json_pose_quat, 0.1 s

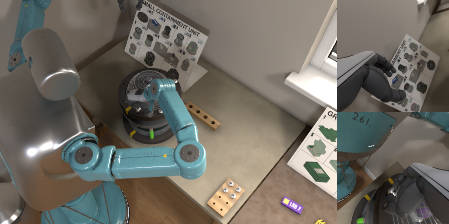R 365 -65 967, 0 2 -100, -37 93 2, 8, tips 18 30 106, 18 62 108, 7 44 67. L 580 299 1122, 0 0 -100, -96 29 0, 49, tips 16 -15 124, 21 -79 125, 4 -79 125. Base. Camera 9 -752 2050, 34 46 -82, 81 -59 0
{"right": {"position": [0.365, -0.065, 0.967], "rotation": [0.001, -0.186, 0.983, 0.008], "gripper": 0.008, "thumb": [0.018, 0.030, 0.106], "index": [0.018, 0.062, 0.108], "middle": [0.007, 0.044, 0.067]}, "left": {"position": [0.580, 0.299, 1.122], "rotation": [0.002, 0.597, -0.802, 0.000], "gripper": 0.049, "thumb": [0.016, -0.015, 0.124], "index": [0.021, -0.079, 0.125], "middle": [0.004, -0.079, 0.125]}, "base": [0.000, 0.000, 0.000]}

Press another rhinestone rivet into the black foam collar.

{"right": {"position": [0.366, -0.065, 0.963], "rotation": [0.004, -0.186, 0.983, 0.005], "gripper": 0.000, "thumb": [0.018, 0.033, 0.105], "index": [0.019, 0.057, 0.106], "middle": [0.007, 0.044, 0.064]}, "left": {"index": [0.021, -0.078, 0.125], "middle": [0.004, -0.078, 0.125]}}
